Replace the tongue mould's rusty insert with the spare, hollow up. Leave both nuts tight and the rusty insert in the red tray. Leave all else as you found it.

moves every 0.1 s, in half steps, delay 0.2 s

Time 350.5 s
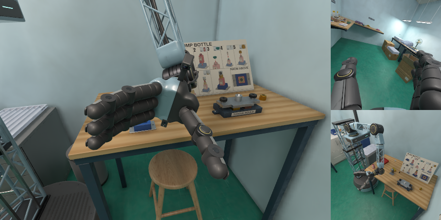C527 R495539297480507402406469517152t500408676i530590678m500590678r470590678e465431395

hold
Ri500503499r500503499
Ri500513494r500513494
Ri500520490r500520490
Ri500528482r500528482
Ri500522485r500522485
Ri500515489r500515489
Ri500507494r500507494
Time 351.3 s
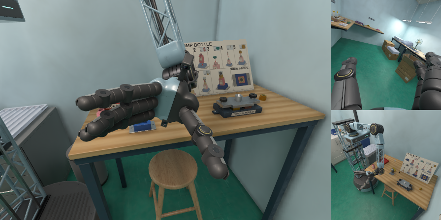C527 R495539297480507402406469517152t500407676i530617663m500590678r470617663e465431395

hold
hold
R496498514505502493500t500504500m500497500
R489494537511504483500t500507500m500493500
R485490557517508475500t500510500m500490500
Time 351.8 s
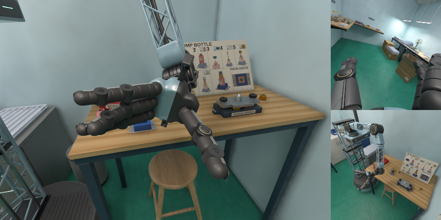C527 R494539298480509402406471517152t500408676i530620661m500589678r470620661e465430395

R481488566519512469500t500511500m500490500
R480488574523514466500t500510499m500490499
R477488581526516463500t500508499m500490499
R474486589528520460500t500506499m500489499
R471486594529526456500t500506500m500489500
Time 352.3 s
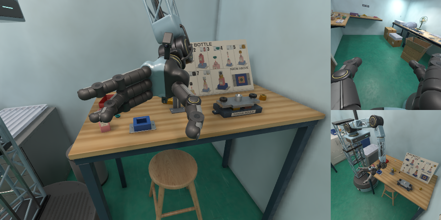C527 R489537317477534409403496523126t500423676i530620661m500573678r470620661e460409399

R469486600531530452500t500507500m500489500
R469486604531534452500t500508500m500489500
R467484610533538453500t500508500m500489500
R466486612533544453500t500509500m500489500
R464486613535550454500t500509500m500488500
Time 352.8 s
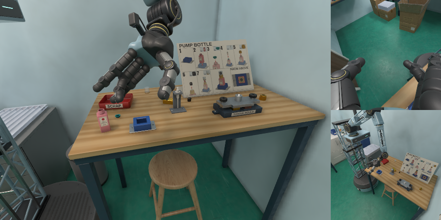C527 R480534345477567430419527552101t500432676i530620661m500557678r470620661e448382400

R463486615534554456500t500509500m500488500
R462488616533558457500t500509500m500488500
R462490616534562460500t500509500m500488500
R461490618533566464500t500509500m500488500
R459490617534570466500t500509500m500490500
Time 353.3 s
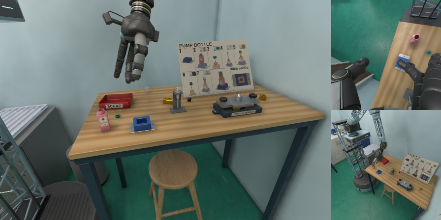C527 R470531377484592464470530591072t500444676i530620661m500539678r470620661e434362398

R461494618534574471500t500510500m500495500
R461494618532576476500t500512500m500497500
R461496618530578480500t500512500
R461498618529578482500t500512500
R461500618528578486500t500504499i500504496m500494499
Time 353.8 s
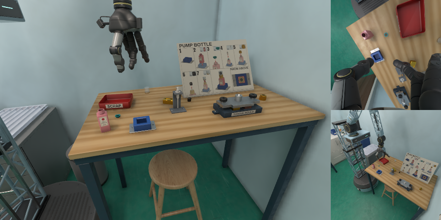C527 R460530410498600498542503591049t500458676i530620661m500530678r470620661e424352398

R462498616529580488500t500515496i500501499m500475492r500501499
R461500614528578490500t500502500i500505496m500501501r500505496
R460500611526576494500t500502500m500503501
R461500609526574494500t500499502i500505496m500514504r500505496
R460498605525570493500t500500501i500504496r500504496e509516521
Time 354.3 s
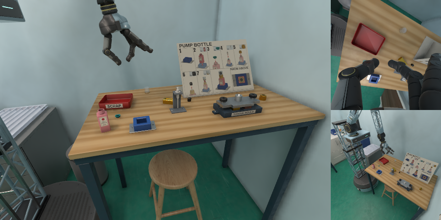C527 R450529442516597517591479536031t500468675i530621660m500523677r470621660e420351405

R458496600524566495500i500502498r500502498
R456494594524562495500
R453494591526558494500
R454492585527554492500
R453490576527550492500
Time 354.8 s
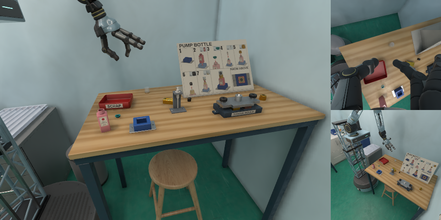C527 R438528469534591523592473471038t500468676i530624657m500529678r470625657e421356414

R451486570528546490500
R451486564528542490500
R454486557530536491500
R457486551532530490500
R458486543532526490500
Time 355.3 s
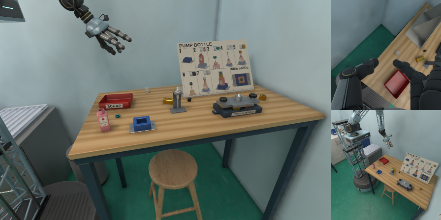C527 R426524488552581527568481429038t500468676i530625657m500530678r470625657e422365427

R459486535530522491500
R464486528529518493500
R477490519521512496500
R490496509510504498500
hold
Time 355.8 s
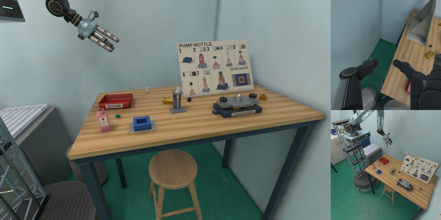C527 R416520497563569536551498414038t500468676i530625657m500530678r470625657e421373438

hold
hold
B500500497
B500500492
B500500486
B500500481
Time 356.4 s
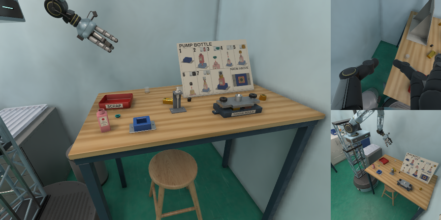C527 R417520496564568536550498414038t500468676i530625657m500530678r470625657e422374437

B500500476
R501500498 B500500471
B500500465
B500500461
R501500498 B500500456
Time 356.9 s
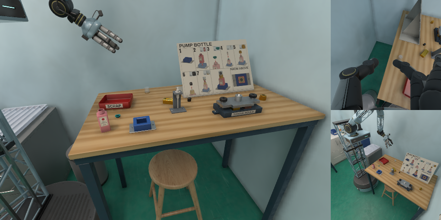C527 R430520487567568529541498409038t500468676i530625657m500530678r470625657e429374428

B500500452
B500500448
R501500498 B500500444
B500500440
B500500436
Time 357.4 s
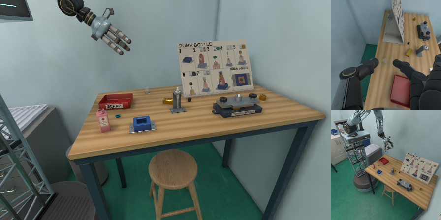C527 R451520466571568516524498403038t500468676i530625657m500530678r470625657e438374408

R501498498 B500500433
B500500431
B500500428
B500500426
B500500424
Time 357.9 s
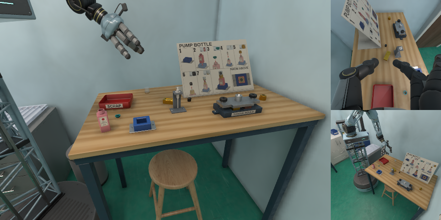C527 R472520431573568497498498400038t500468676i530625657m500530678r470625657e445373378

B500500422
B500500421
B500500420
B500500420
B500500419
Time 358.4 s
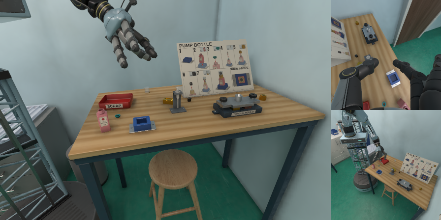C527 R485520386569568476468498405038t500468676i530625657m500530678r470625657e443373343

B500500420
B500500420
B500500421
B500500422
B500500425
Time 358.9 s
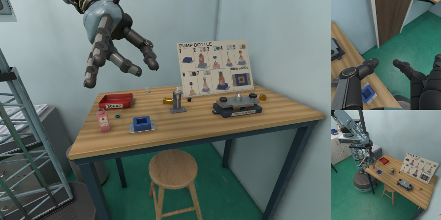C527 R483520337558568456441498419038t500468676i530625657m500530678r470625657e431373309

B500500427
B500500428
B500500431
B500500434
B500500437
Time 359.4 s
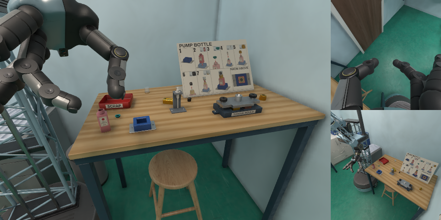C527 R469520296544568442421498439038t500468676i530625657m500530678r470625657e411373283

B500500441
B500500445
B500500449
B500500453
B500500457
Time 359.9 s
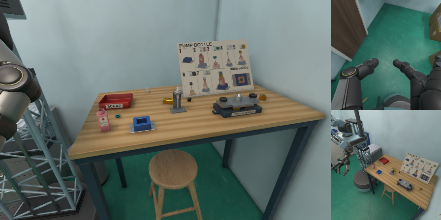C527 R452520269531568434410498456038t500468676i530625657m500530678r470625657e395373270

R502500501 B500500462
B500500467
B500500472
R499500502 B500500477
B500500483
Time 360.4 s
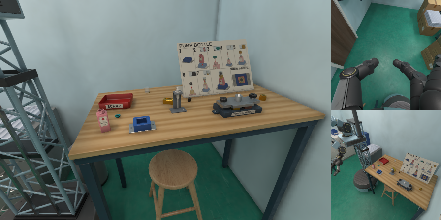C527 R436520251521568430404498470038t500468676i530625657m500530678r470625657e377373259

R501500503 B500500488
B500500493
hold
B503500504
B508500510
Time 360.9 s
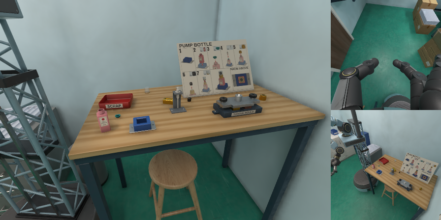C527 R431520247518568429403498474038t500468676i530625657m500530678r470625657e373374258

B512500516
R501500498 B516500521
B520500527
B524501532
R500500500 B528501537
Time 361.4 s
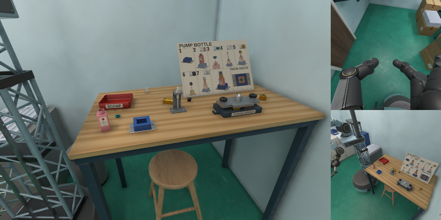C527 R438520246522568430405498468038t500468676i530625657m500530678r470625657e379374253

R502500501 B532501541
B536501546
B539502551
B543502555
R501500503 B546502558
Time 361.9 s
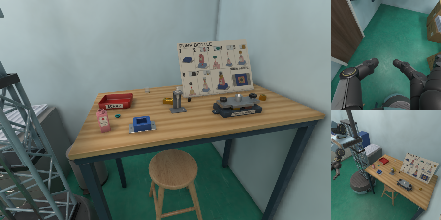C527 R457520248534568435412498453038t500468676i530625657m500530678r470625657e397374245

B548503562
B551503566
B553503567
B555504571
B558504574
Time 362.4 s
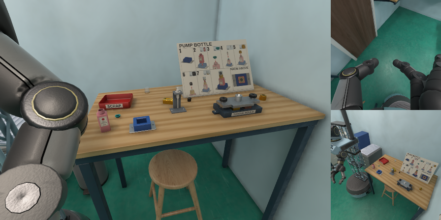C527 R482520255548568445426498433038t500468676i530625657m500530678r470625657e426374238

B559504574
B560505576
B561505578
B562505577
B562505578
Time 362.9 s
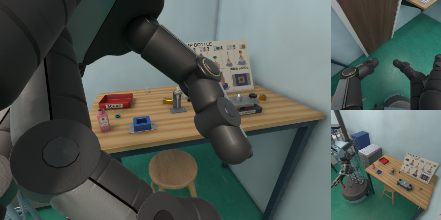C527 R510520273562568461448498414038t500468676i530625657m500530678r470625657e461374240

B562505579
B562505578
B561505577
R500500500 B561505577
B560505575
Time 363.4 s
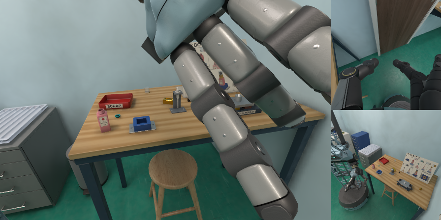C527 R533520298571568482477498403038t500468676i530625657m500530678r470625657e496374252

B558505573
B556505570
B554504567
B551504564
B549504562
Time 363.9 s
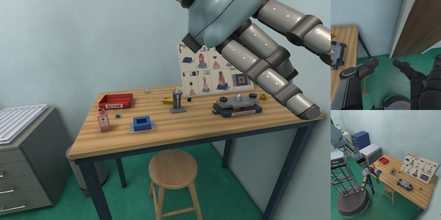C527 R546520326573568502505498400038t500468676i530625657m500530678r470625657e523374272

B547504557
B544503552
R501500498 B540503547
B537502543
B533502538
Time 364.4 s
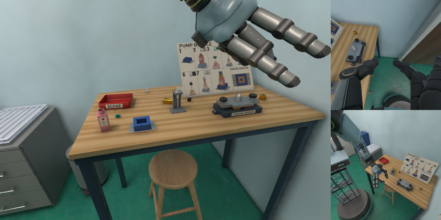C527 R550520352571568519528498404038t500468676i530625657m500530678r470625657e540374293

B529502534
B526501528
B522501521
R503500497 B517501518
R502498496 B513501514
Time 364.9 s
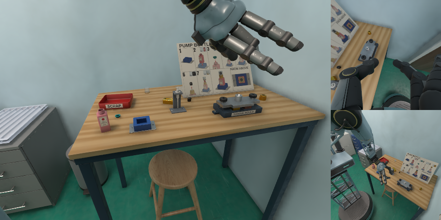C527 R550520367567568529541498409038t500468676i530625657m500530678r470625657e549374308

B509501510
B505501506
hold
hold
hold
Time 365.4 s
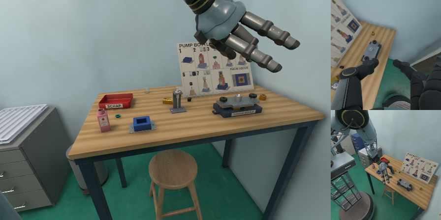C527 R551520370566568531544498410038t500468676i530625657m500530678r470625657e551373311

hold
hold
R500500500
hold
hold
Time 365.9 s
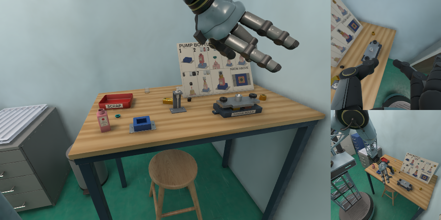C527 R550520371566568531544498410038t500468676i530625657m500530678r470625657e551373311

hold
R502506510496504509500 B500500500
R505516519493508521500
R509528534490514535500
R513536547488522545500e527514477
R514540556491530548500e546542478
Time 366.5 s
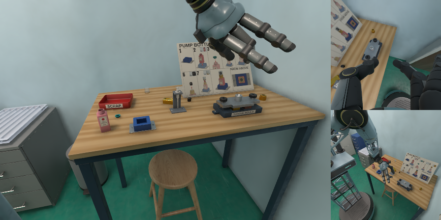C527 R551523374560576526540499408038t500468676i530625657m500530678r470625657e553373309

R514544556492534549500e555562484
R514548554496542546500e554576495
R514550556499552543500
R512552553502560538500
R511550546504564528500
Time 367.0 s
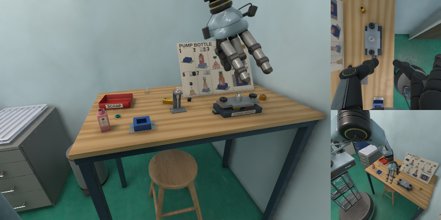C527 R553535388527596505506503400038t500468676i530625657m500530678r470625657e566391307

R509546541505566519500
R507542535505568513500
R506542533505568509500
R507540531506568507500
R506536526504560506500
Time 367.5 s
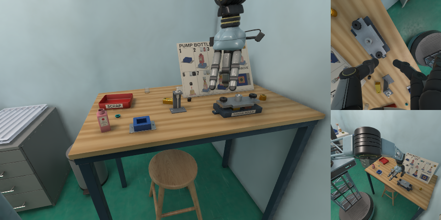C527 R556548400506600498445502417038t500468676i530625657m500530678r470625657e570408313

R504532521504548506500
R503532514503532503500
R501534507502516501500
R501524503
R500510500
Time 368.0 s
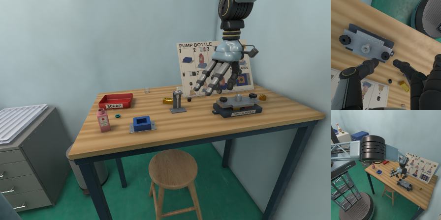C527 R557558406500600499413500450038t500468676i530625657m500530678r470625657e569417318

R499500497500500500500
hold
hold
R500500500
R500504500
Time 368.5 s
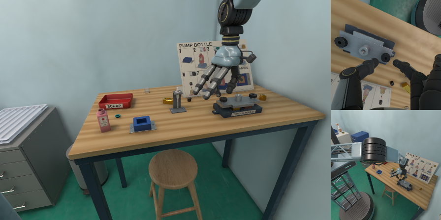C527 R557560406500600500413500451038t500468676i530625657m500530678r470625657e569417318

R501516498
R503528497502498501500
R503530499
R496524500500500500500
R468514510
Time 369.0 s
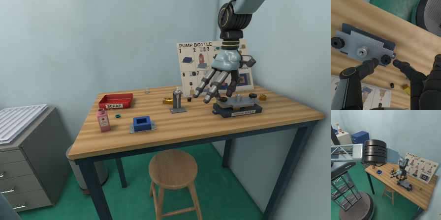C527 R557566406500600500413500450038t500468676i530625657m500530678r470625657e570421318

R444504514
R440498499
R450498475
R473498452t500503499
R495498439t500504499
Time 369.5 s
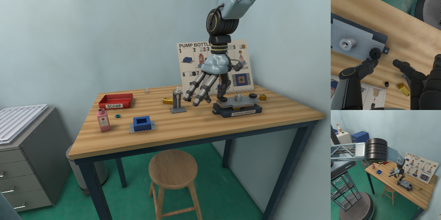C527 R545567406500600500413500450041t500465677i530625657m500530678r470625657e566419323

R528500443t500503499
R554500460
R560500492t500498501
R553500522t500496501
R526500546t500495501
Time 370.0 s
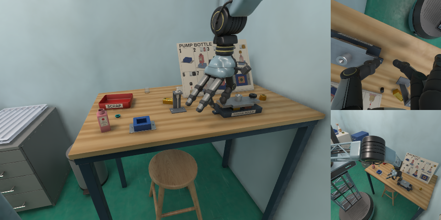C527 R552567396500600500413500450034t500473675i530625657m500530678r470625657e571416315

R499500558t500495501
R467498558t500496501
R449500539
R446500505t500503500
R454500476t500504500
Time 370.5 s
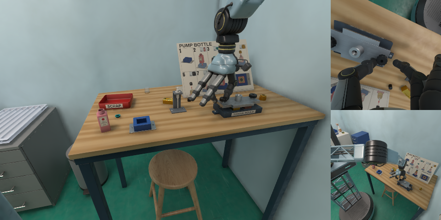C527 R551567408500600500413500451042t500464676i530625657m500530678r470625657e567422322

R474498454t500504500
R496498442t500504499
R528498443t500503499
R552498459
R562500491
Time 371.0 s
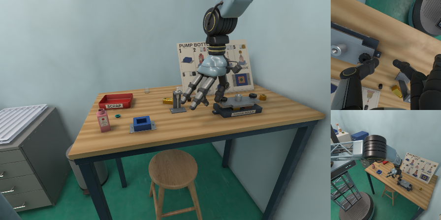C527 R545567397500600500414500450035t500472675i530625657m500530678r470625657e568415319

R553502522t500497501
R526500548t500496501
R498498558
R468498556t500497501
R449498539
